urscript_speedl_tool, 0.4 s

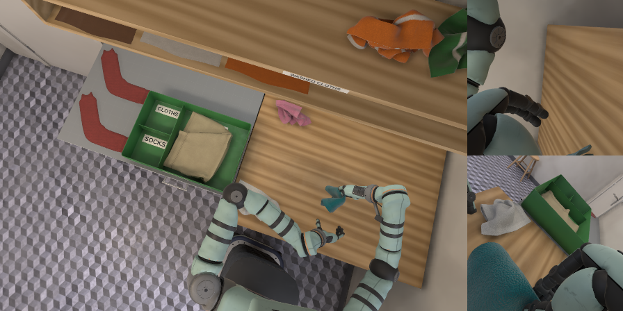R 430 1071 73, 0 100 -1, -92 1 39, 4, tips 13 25 105, 18 42 105, 5 43 106. L 372 1105 -50, 25 78 58, -92 1 39, 71, tips 13 3 105, 18 -81 105, 4 -81 106. Base. Camera 2073, 0 98 21, 100 0 0

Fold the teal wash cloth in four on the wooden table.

speedl(in_tool([-0.010, 0.001, -0.029, 0.00, 0.00, 0.00]), a=5) # right
rq_move(255) # right
set_thumb([0.000, 0.000, 0.000]) # right
set_index([0.000, 0.000, 0.000]) # right
set_middle([0.000, 0.000, 0.000]) # right
speedl(in_tool([-0.002, 0.000, 0.004, 0.00, -0.65, 0.00]), a=5) # left
rq_move(32) # left
set_thumb([0.000, 0.000, 0.000]) # left
set_index([0.000, 0.000, 0.000]) # left
set_middle([0.000, 0.000, 0.000]) # left
set_base([0.000, 0.000, 0.000])
